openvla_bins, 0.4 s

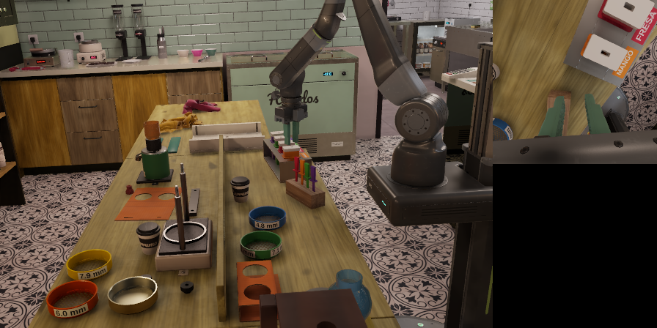R 154 -83 1653, 4 94 34, 78 -24 58, 26. Base. Camera 657, -4 -94 -34

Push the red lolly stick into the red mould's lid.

134 144 79 130 173 143 61 128 128 128
